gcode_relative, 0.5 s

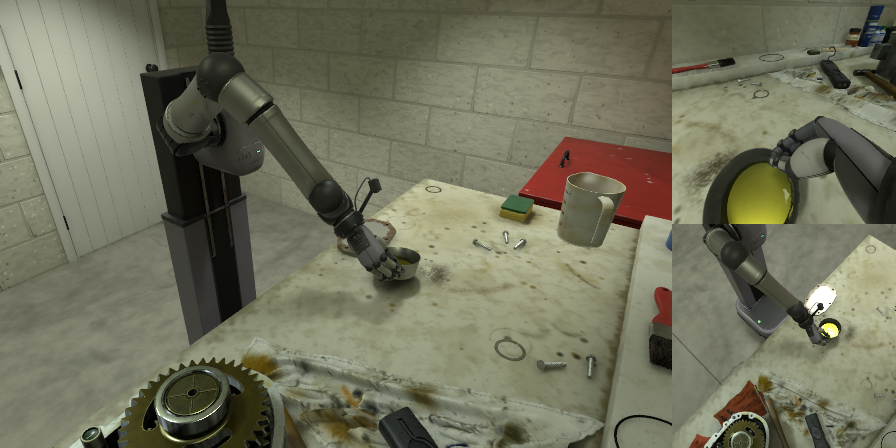R 648 -129 49, 45 57 -69, 67 -72 -16, 0, tips 13 34 104, 17 44 104, 4 44 104, -10 40 102. Camera 957 -776 526, -51 72 -47, 81 58 0

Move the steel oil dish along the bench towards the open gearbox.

G91 G1 X0.0 Y-4.4 Z-14.0 A0.1 B0.0 C-0.3 S0.0
